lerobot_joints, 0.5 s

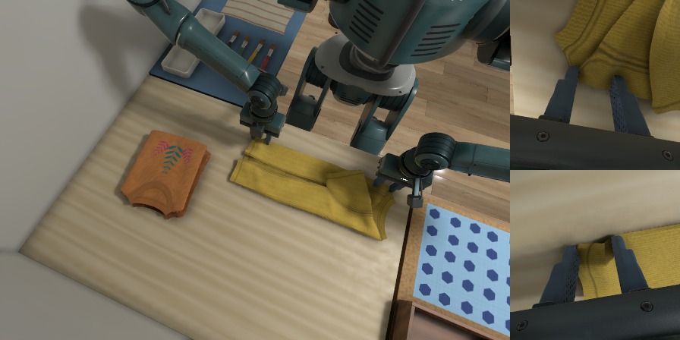R joints 88 56 -125 136 -118 66 -94, 272 -210 18, 0 0 -100, 0 100 0, 34. L joints 88 44 -124 133 -117 66 -84, 274 161 17, 0 1 -100, 1 -100 -1, 33. Torso joints 398. Base. Camera 628 -90 684, -35 -13 -93, -39 92 1
{"right_j1.pos": 88.4, "right_j2.pos": 56.2, "right_j3.pos": -125.3, "right_j4.pos": 135.7, "right_j5.pos": -118.4, "right_j6.pos": 66.2, "right_j7.pos": -93.9, "right_grip.pos": 31, "left_j1.pos": 88.2, "left_j2.pos": 43.6, "left_j3.pos": -124.1, "left_j4.pos": 133.4, "left_j5.pos": -116.6, "left_j6.pos": 66.4, "left_j7.pos": -83.7, "left_grip.pos": 30, "t1.pos": 398.3, "forward.pos": 0.0, "left.pos": 0.0, "turn_left.pos": 0.0}

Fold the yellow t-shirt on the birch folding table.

{"right_j1.pos": 90.2, "right_j2.pos": 57.3, "right_j3.pos": -124.4, "right_j4.pos": 137.1, "right_j5.pos": -116.2, "right_j6.pos": 67.6, "right_j7.pos": -94.2, "right_grip.pos": 31, "left_j1.pos": 89.9, "left_j2.pos": 44.5, "left_j3.pos": -123.2, "left_j4.pos": 134.9, "left_j5.pos": -114.7, "left_j6.pos": 67.5, "left_j7.pos": -83.7, "left_grip.pos": 30, "t1.pos": 398.3, "forward.pos": -0.2, "left.pos": 0.1, "turn_left.pos": 0.0}
